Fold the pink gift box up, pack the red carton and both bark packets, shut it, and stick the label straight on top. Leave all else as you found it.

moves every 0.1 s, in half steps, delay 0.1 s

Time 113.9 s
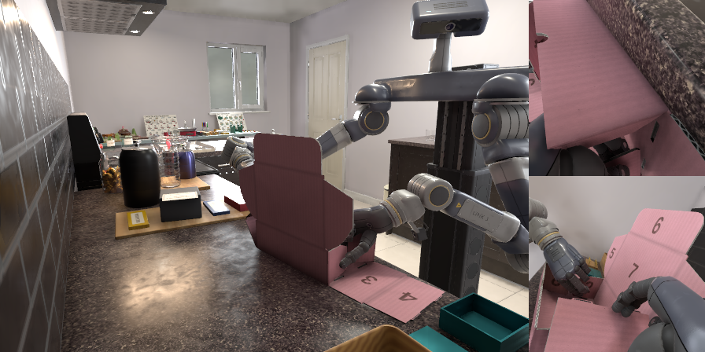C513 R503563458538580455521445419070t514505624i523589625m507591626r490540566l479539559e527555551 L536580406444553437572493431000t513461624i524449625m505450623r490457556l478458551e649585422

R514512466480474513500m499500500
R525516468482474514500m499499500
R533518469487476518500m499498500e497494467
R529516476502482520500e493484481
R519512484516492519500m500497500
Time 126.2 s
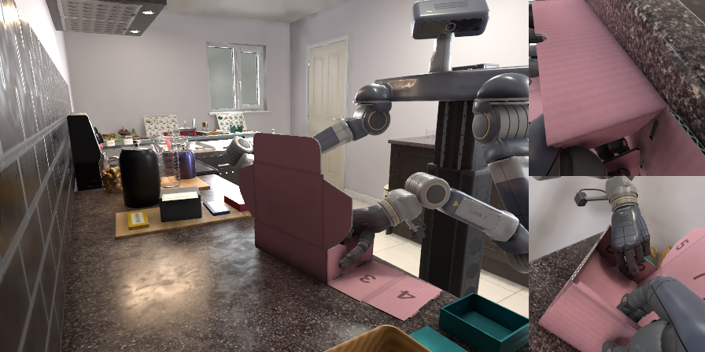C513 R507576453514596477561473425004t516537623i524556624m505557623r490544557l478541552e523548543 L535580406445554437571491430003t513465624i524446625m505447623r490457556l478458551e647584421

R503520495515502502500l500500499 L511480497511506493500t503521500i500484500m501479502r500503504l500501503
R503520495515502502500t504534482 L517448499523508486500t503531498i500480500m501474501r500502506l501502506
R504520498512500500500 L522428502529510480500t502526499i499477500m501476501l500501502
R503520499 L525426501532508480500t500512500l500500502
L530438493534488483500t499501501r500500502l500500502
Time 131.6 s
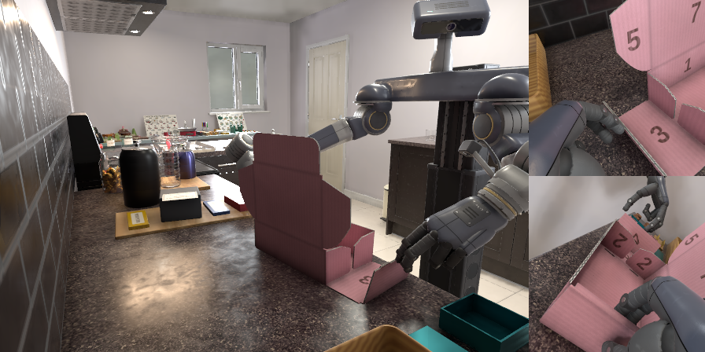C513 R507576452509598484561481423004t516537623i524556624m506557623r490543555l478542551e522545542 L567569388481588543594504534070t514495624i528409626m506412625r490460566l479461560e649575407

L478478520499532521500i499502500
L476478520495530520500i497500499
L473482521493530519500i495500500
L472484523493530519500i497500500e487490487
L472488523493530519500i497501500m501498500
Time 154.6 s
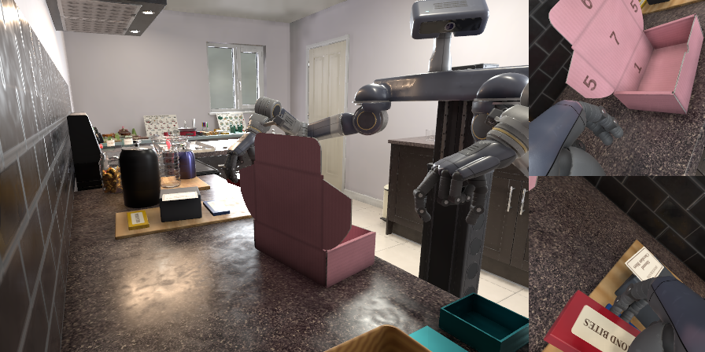C513 R484557498503600498417502444051t515513625i524579625m507579625r490542556l478541551e527531581 L578550389492600502599509489062t515492624i524415625m506415625r490460566l479461559e656560394

R563500372500492500500e456486404
R571500379500494500500e463482404
R576498385e471480399
R578496391e481488391
R579498392e489486389
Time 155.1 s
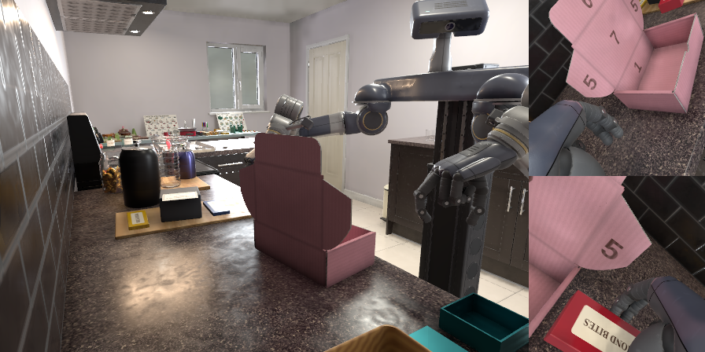C513 R502557463503600499421502439051t515513625i524579625m507579625r490542556l478541551e517527553 L578550389491600502599509489062t515492624i524415625m506415625r490460566l479461559e656560394

R579498392497500501500e499484384
R579498392e509486383
R573512402e518494391
R560538419t502512499r500501500e522512415
R537562448e519526446
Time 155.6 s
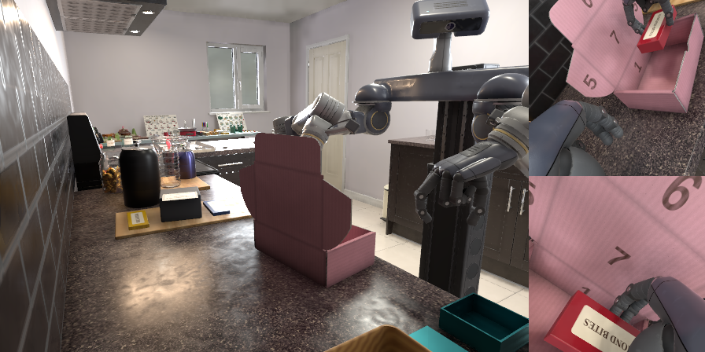C513 R520558436503600498421502439051t515513625i524579625m507579625r490542556l478542551e519524528 L578550389491600502599509489062t515492624i524415625m506415625r490460566l479461559e656560394

R515582479e513540480
R503582499e506540501
R499568506
R500542504
R502516504
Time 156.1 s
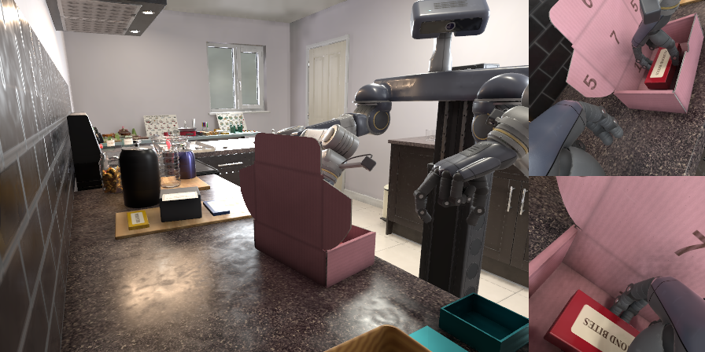C513 R525579429503600498421502439051t516513625i524579625m507579625r490543556l478542551e522534522 L578550389491600502599509489062t515492624i524415625m506415625r490460566l479461559e656560394

hold
R501498503
hold
Rt500506500i500497500m500497500
Rt499500500i500500501m500500501
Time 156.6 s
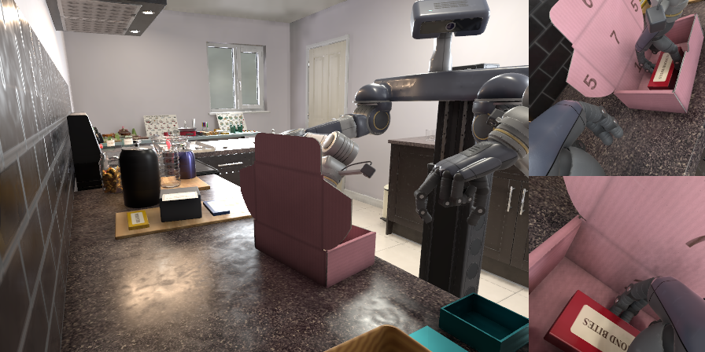C513 R525580429503600498421501439051t516513625i524579625m507579625r490543556l478542551e522534523 L578550389491600502599509489062t515492624i524415625m506415625r490460566l479461559e656560394

Rt500499500i500502500m500502500
Rt500497500i500503500m500503500
Rt500496500i500504499m500504499
R501500503t500493500i500507500m500507500r500499502l500499501
Rt500495500r500498504l500499504
Rr500499503l500499503
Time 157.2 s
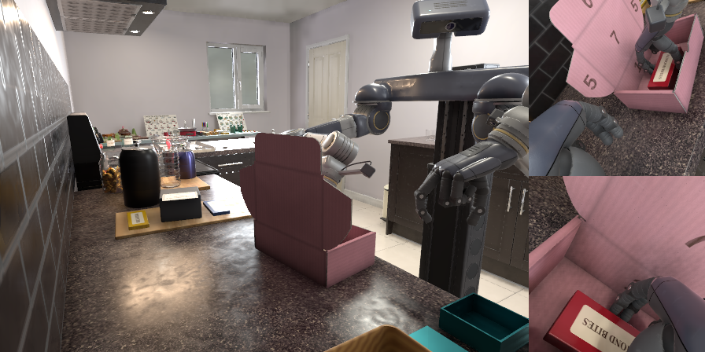C513 R525580429503600498421501439062t516508625i524585625m507584625r490543557l478541551e522534523 L578550389491600502599509489062t515492624i524415625m506415625r490460566l479461559e656560394

Rr500499506l501499505
hold
Rr500499505l500500503
Rr500500502l500500502
R502476504r500500502
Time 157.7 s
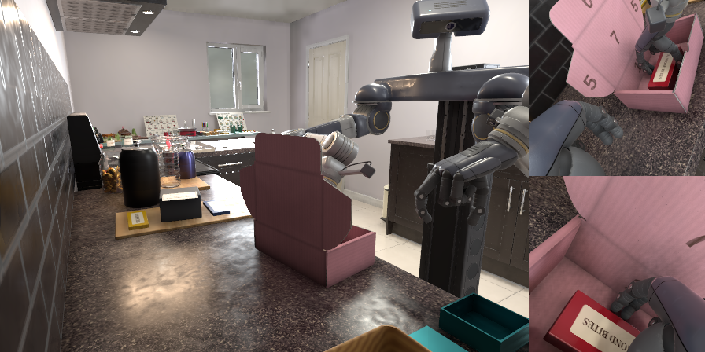C513 R525580429503600498421501439068t515505625i524588625m507588625r490540565l478540558e522534523 L578550389491600502599509489062t515492624i524415625m506415625r490460566l479461559e656560394

R504434505
R498406515l501500501e491452499
R487402532e486450519
R466424559e482468548
R441462591e479492586
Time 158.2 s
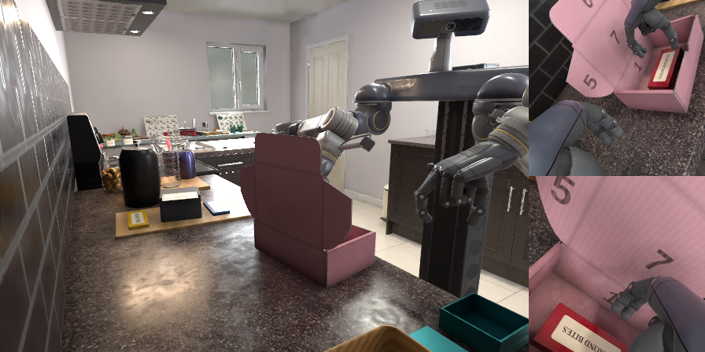C513 R524563432503600498421501439068t515505625i524588625m507588625r490540566l479540559e520526524 L579550389491600502599509489062t515492624i524415625m506415625r490460566l479461559e656560394

R423486612l500499500e483508614
R418492616e493514621
R419494615e504514618
R420494613e513514607
R420494613498502499500e522518601
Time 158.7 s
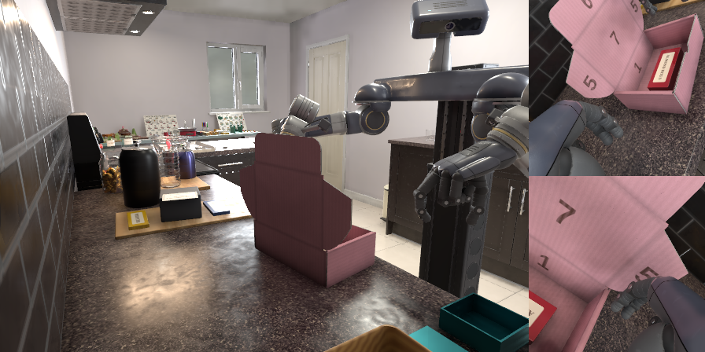C513 R502557463503600498421501439068t516505625i524588625m507588625r490540566l478539559e519528560 L578550389491600502599509489062t515492624i524415625m506415625r490460566l479461559e656560394

R421496608495504497500e529522593
R420500606490508496500e534524582
R418502605487512494500e537528573
R418504602485514493500e537528561
R417504599485514493500e532526543
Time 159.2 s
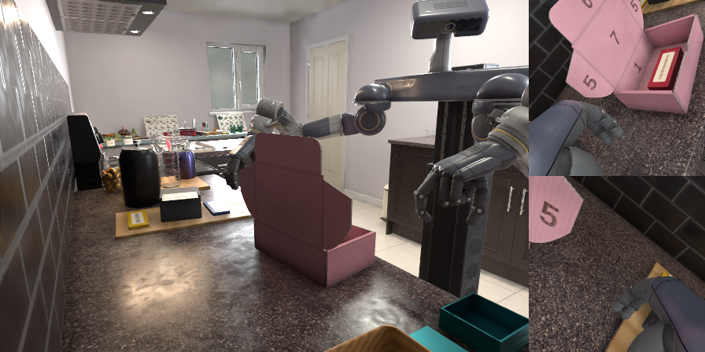C513 R480557492507599489417499445068t516505625i524588625m507588625r490540566l478539559e528535582 L578550389491600502599509489062t515492624i524415625m506415625r490460566l479461559e656560394

R418504597484514492500e528522534
R420504598483514494500e522518525
R419504600483514494500e515512517
R419504600484514492500e506504506
R438502577489512495500
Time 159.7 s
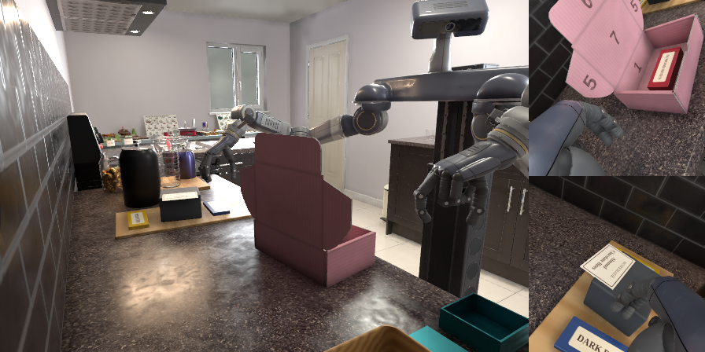C513 R457558519511595472410498456068t516505625i524588625m507588625r490540566l478539559e534539589 L578550389491600502599509489062t515492624i524415625m506415625r490460566l479461559e656560394

R473500535496506500500
hold
hold
hold
hold
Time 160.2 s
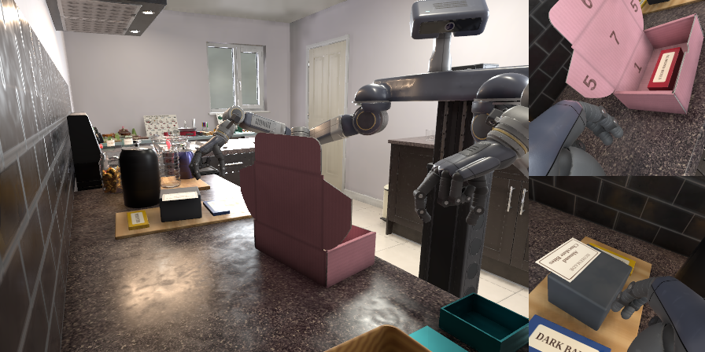C513 R451559526511594468408497460068t516505625i524588625m507588625r490540566l478539559e534539589 L578550389491600502599509489062t515492624i524415625m506415625r490460566l479461559e656560394

R502500501
hold
R503500499
hold
R503498499
hold
R502502501498500499500
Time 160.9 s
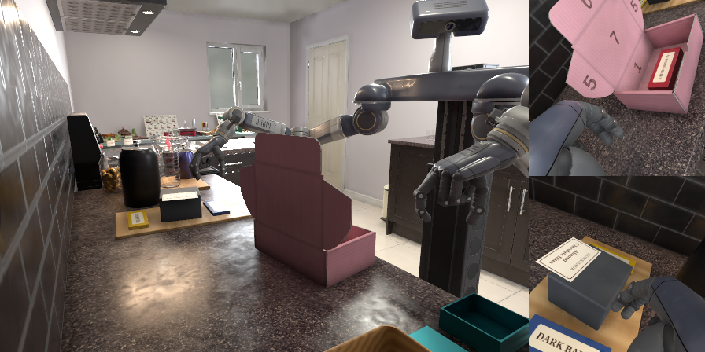C513 R451559526511594468408497460068t516505625i524588625m507588625r490540566l478539559e534539589 L578550389491600502599509489062t515492624i524415625m506415625r490460566l479461559e656560394

R499526509492500497500
R495554516486500496500
R493568519483500494500
R494566517482500496500
R499558509486500496500e511530493
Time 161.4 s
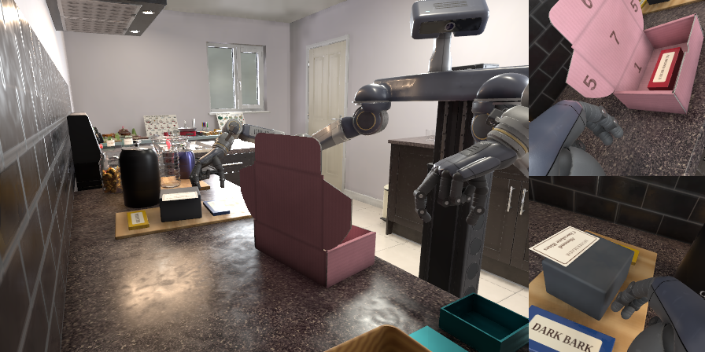C513 R450571528515590458408496460068t516505625i524588625m507588625r490540566l478539559e536546587 L578550389491600502599509489062t515492624i524415625m506415625r490460566l479461559e656560394

R504548500490500496500
R509536489
R512528481
R508514486
hold
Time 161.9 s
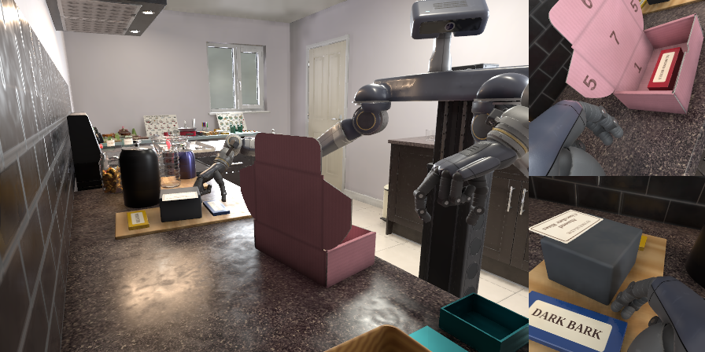C513 R451581526516587453408495460068t515505625i524588625m507588625r490540566l478539559e539553586 L578550389491600502599509489062t515492624i524415625m506415625r490460566l479461559e656560394

hold
Rt500503500i500496500m500496500
R504506498t500510500i500495500m500495500
Ri500495500
Ri500495500
Rt499503500i500495500m499495500
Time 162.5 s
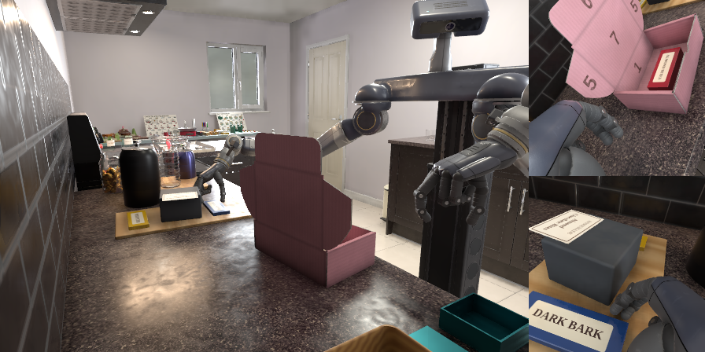C513 R451581526516587453408495460058t516511625i524583625m507587625r490540566l478539559e539553585 L578550389491600502599509489062t515492624i524415625m506415625r490460566l479461559e656560394

Rt499503499
Rm499500500
Rt499499500
Rt500503500i499497500m500497500
Rt500506500i499496500m500495500r500500497l501501498
Ri499495500
Rt500508499i500495499m499494500r500500497l501500497
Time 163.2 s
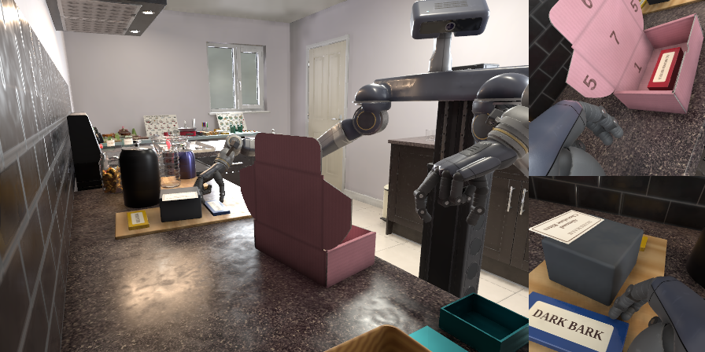C513 R451581526516587453408495460053t516514624i523578626m507585625r490540564l479539558e539553585 L578550389491600502599509489062t515492624i524415625m506415625r490460566l479461559e656560394

Rt500509499i500494499m499494500r500500497l500500498
Rt500510499i500494499m499493500l500500498
R506504501t500511499i499494500m500492500r500500497l500500498
R525504509t500508500i499495500m500494500r500500497l501501498
R542504516t501506500l501501498
R534504514t500497500i500498500m499499500r500501498l500501498
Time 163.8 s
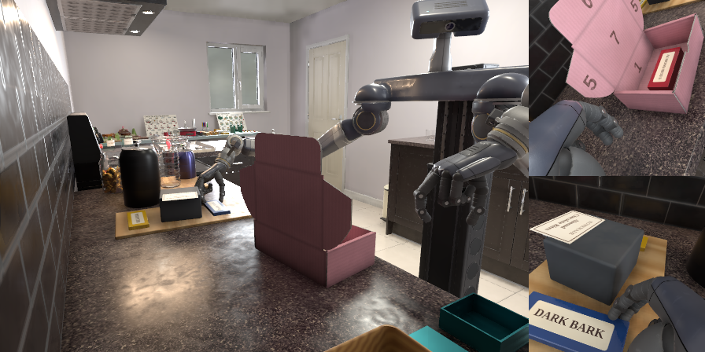C513 R453581526515587452408494461047t515518624i524577626m507584625r490540560l479540554e541555587 L578550389492600502599509489062t515492624i524415625m506415625r490460566l479461559e656560394

R516504508r500501501l500500501
Rr500500503l500499503
Rt499500500m500497500r500500504l500499504
Rt500495500i499507500m500498500r500499506l500499505
Rt500490500i499515499m499504500
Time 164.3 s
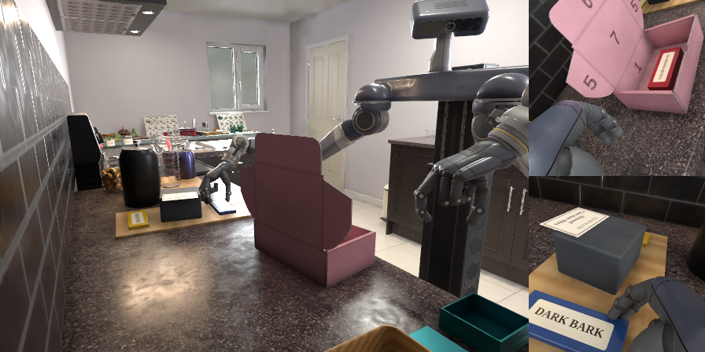C513 R457581528515587452408494460051t515515624i524577626m507585625r490541562l478539556e544556588 L578550389491600502599509489062t515492624i524415625m506415625r490460566l479461559e656560394

Rt500489500i499517499m499505500r500500502
Rt500490500m499505500r500500501
Rt499492500i500501500
R502504501i501496500m499505500
R502504501500500500500
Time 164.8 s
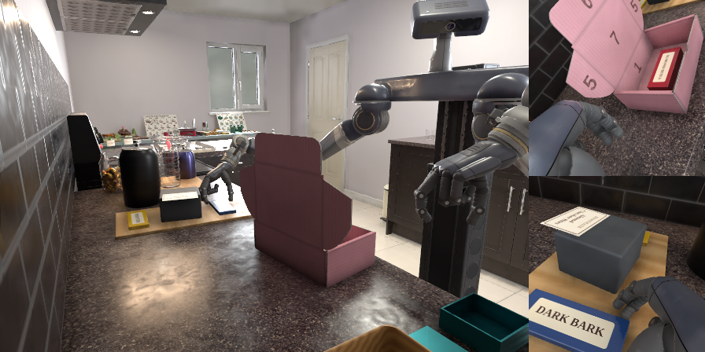C513 R457581528516587453408495460071t516503625i523592625m507587625r490540566l478539559e544556588 L578550389491600502599509489062t515492624i524415625m506415625r490460566l479461559e656560394

Ri500499500m499503500
R503500499t499505500i500498501m500498500r500500499
R506476494509500501500t499510500i499496501m500494500r500500497l501500497
R509450482517500503500t500513500i500494501m500493500e484464511
R516448463531500510500t500499500i500501500m500502501r500500501l500500501e475450510
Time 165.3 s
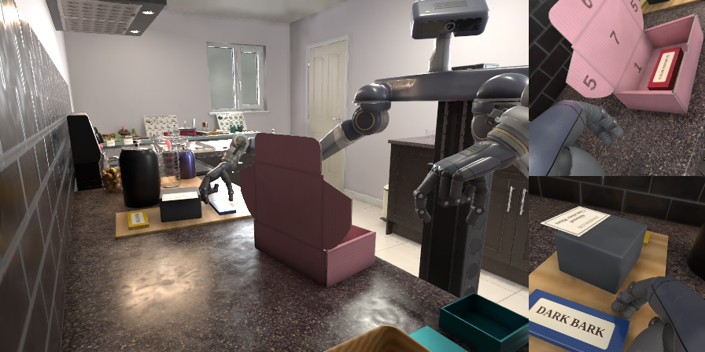C513 R457578527515589456408496460062t515509625i523587626m506586625r490540564l479539558e542553590 L578550389492600502599509489062t515492624i524415625m506415625r490460566l479461559e656560394

R526462448547500515500l500500502
R528470440553502517500
R526474443549502516500l500500501
R515482465530500509500
R506492490510500504500
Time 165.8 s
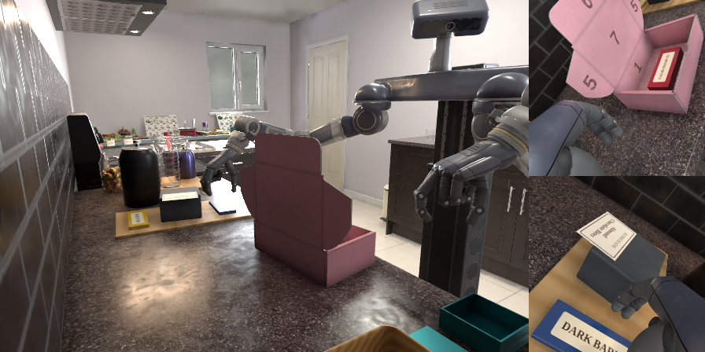C513 R463569515503600496408501460068t515506625i524589626m506589626r490540566l479539559e532539586 L578550389491600502599509489062t515492624i524415625m506415625r490460566l479461559e656560394

hold
R502500504
hold
hold
R500530496508500503500
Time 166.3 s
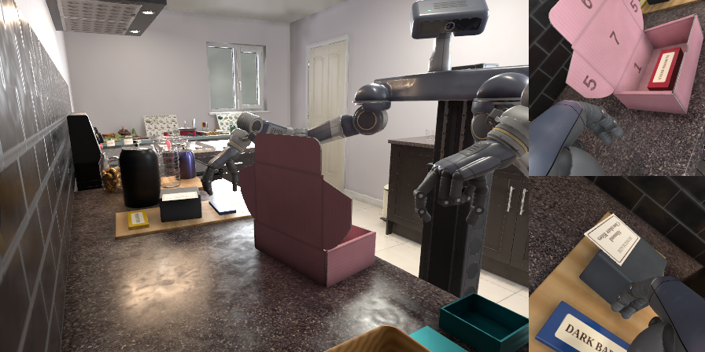C513 R463569515502600497408501460068t515506625i524589626m506589626r490540566l478539560e532539586 L578550389491600502599509489062t515492624i524415625m506415625r490460566l479461559e656560394

R500558493513502506500e496512488
R500562496510502504500
R500548500
R502526501
R502506504
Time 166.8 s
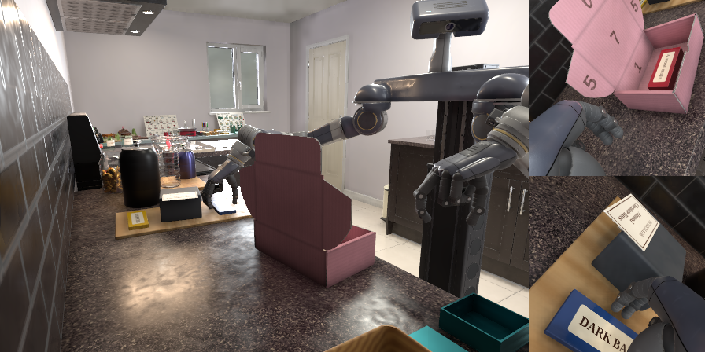C513 R462581514500600504408501461068t515506625i524588626m506588626r490540566l478539560e533543585 L578550389491600502599509489062t515492624i524415625m506415625r490460566l479461559e656560394

hold
Rm500499500
Rt500503500i500497500m500496500
Ri500496500m500495500
Rt500503500i500496500
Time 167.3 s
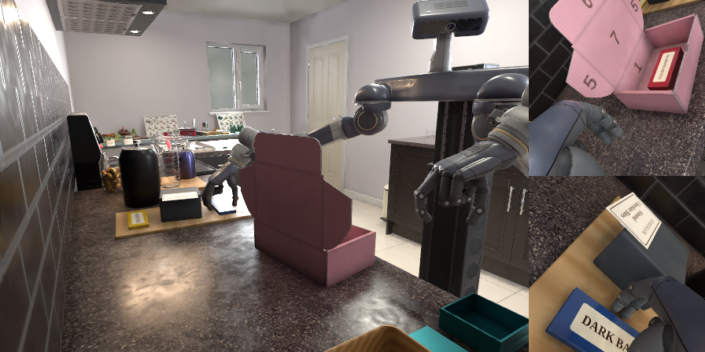C513 R462582514499600504408501461067t515507625i524588626m506589626r490540566l478539560e533544585 L578550389491600502599509489062t515492624i524415625m506415625r490460566l479461559e656560394

Rt500503500i500496500m500495500
Rt500503500i500495500m500495500
Rt500503500m500495500
Rt500503500i500495500m500495500
R503504502501500498500t500503500i500495500m500495500
Rt500503500m500495500
Rt500503500i500495500m500495500
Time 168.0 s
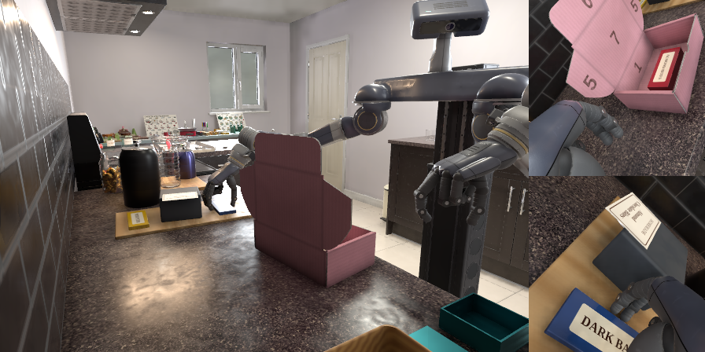C513 R462582514499600504408500461057t515512625i524585625m506583626r490540566l478539560e533544585 L578550389491600502599509489062t515492624i524415625m506415625r490460566l479461559e656560394

Rm500494500
Rt500503500i500495500
Rt500499500m500499500
Ri500495500
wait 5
Rt500502500i499499500m500498500
Rt500506499i499496500m500496499r500501498l501500499
Rt500511499i499494500m500494499r500500497l501500497
Rt500511499m500493499
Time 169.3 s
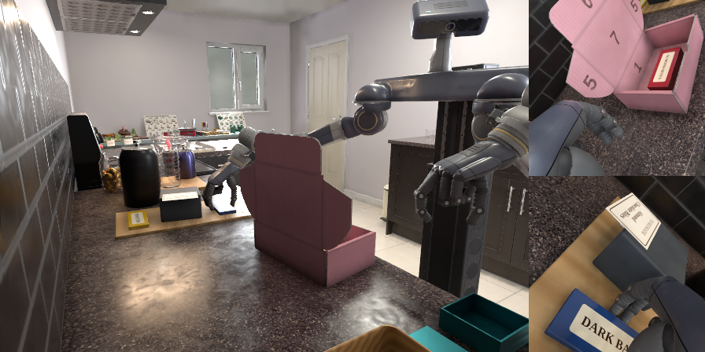C513 R462582513499600504408500461052t515514624i524583625m506581626r490540564l479539559e533544585 L578550389491600502599509489062t515492624i524415625m506415625r490460566l479461559e656560394

Rt500510499i500492499m500492498r500500497l501500497
Ri500491499m500491498r500500497l501500497
hold
R504498505t500510499r500500497l500500498
R505472503i499493500l500500498
R503438502
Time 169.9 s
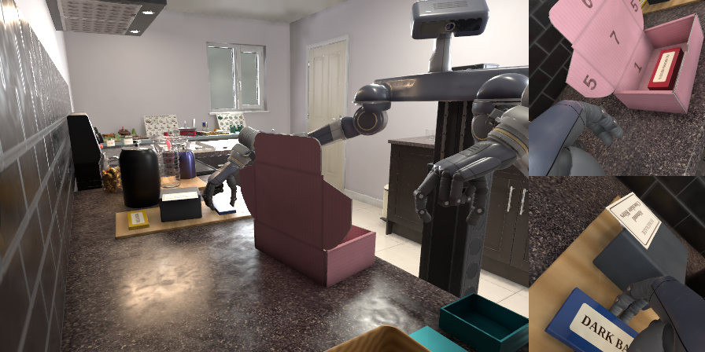C513 R462581514500600504408501461050t516514625i524580625m507579625r491540560l479539554e533543585 L578550389491600502599509489062t515492624i524415625m506415625r490460566l479461559e656560394

R504408498i499495500r499501498l500501498e479448496
R511398486500496500500e476440492
R543428449500488500500e478462482
R576468413500480500500r500501499l500501499e478484467
R592490395500478500500e475494456
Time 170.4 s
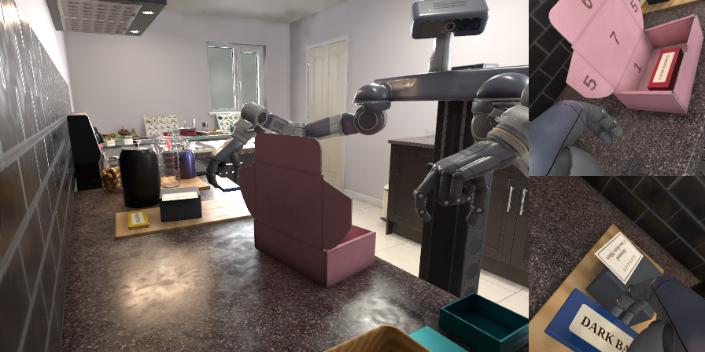C513 R471561503499600504411501454050t516514625i523580625m507579625r490541557l479540552e527532582 L578550389491600502599509489062t515492624i524415625m506415625r490460566l479461559e656560394

R594496391500478500500e473494445
R593498393500480500500r500501499l500501499e473496438
R589498395498482499500e473494426
R584500395498488499500e474492413
R580498394e477488405
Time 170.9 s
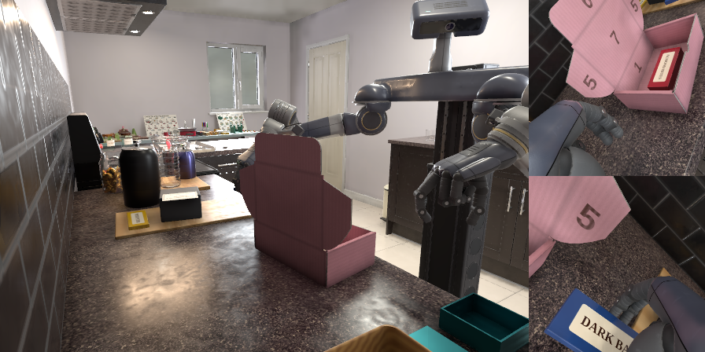C513 R495560473499600504420501439050t516514625i523580625m507579625r490542556l478542551e520531563 L578550389491600502599509489062t515492624i524415625m506415625r490460566l479461559e656560394

R577498395500498500500e483488391
R577500395e491486390
R577500395e500482387
R576498397t499512499r500501499e511486384
R575502398e521492386
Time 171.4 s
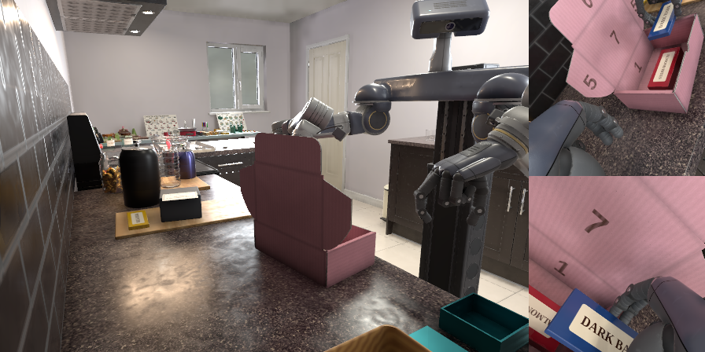C513 R515561443499600504421501439050t515514625i523580625m507579625r490542556l478542551e518526533 L578550389491600502599509489062t515492624i524415625m506415625r490460566l479461559e656560394

R570512407e528496398
R544542438e524514435
R517570473e514534478
R502572497e506538501
R500554504e504528505
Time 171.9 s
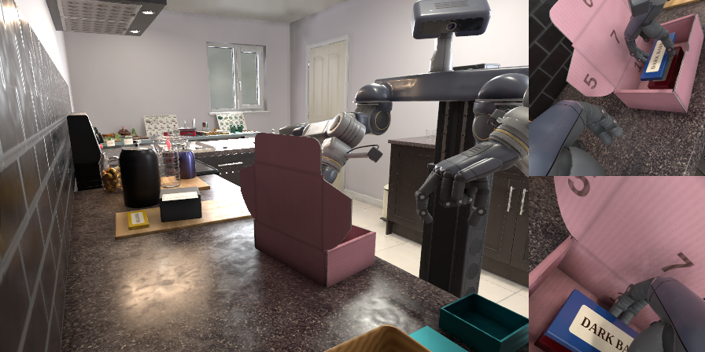C513 R525573428499600504421502439050t514514625i523579625m507579625r490543555l478542550e523531518 L578550389491600502599509489062t515492624i524415625m506415625r490460566l479461559e656560394

R501528506
R502508504
hold
R501502503
Rt501509499i500497500m500495500 L501498506
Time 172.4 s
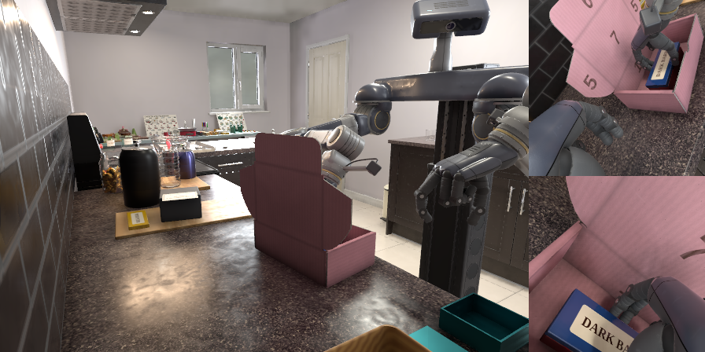C513 R525577429498600504421501439050t514514625i523579625m506579625r490543555l478542550e523533519 L579550389491600502599509489062t515492624i524415625m506415625r490460566l479461559e656560394

Rt500503500i500499500m500498500 L508498510e510496499
Rt500499500i500501500m500501500 L517498515e521496501
Rt500498500i500502500m500502500 L520498517e524496503
R502494504t500497500i500504500m500503500 L520498517e521496504
R502456504t500496500i500505500m500504500 L520498517e517500506
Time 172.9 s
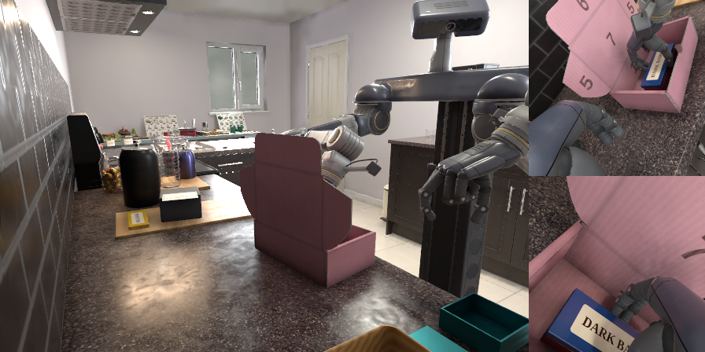C513 R525577429499600504421501439055t514512625i524582626m507582626r490543555l478542550e523533519 L582550392491600502599509489062t515492624i524415625m506415625r490460566l479461559e661559395

R500418512t500493500i500507500m500507500r500498504l500499504 L520498517
R484414537t501494500r500499503l500499503 L513498513
R463430567r500498507l501498506e476470558
R438458591r500499504l500499503e473486589
R423482608e478506611
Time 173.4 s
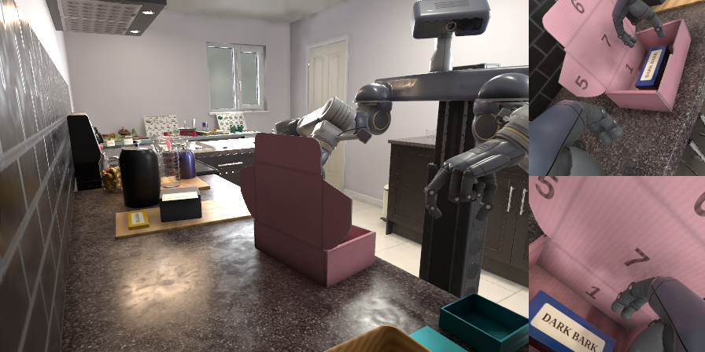C513 R520559438498600504421501439068t515505625i524588626m507588625r490541561l478540555e520526525 L585550394491600502599509489062t515492624i524415625m506415625r490460566l479461559e663560396

R421494616r500500502l500500502e488516617
R420492613e498512617
R418492609r500500502e507510606
R413494599500502500500r500500502l501500502e513510593
R397494570498508499500r500500502e510502556
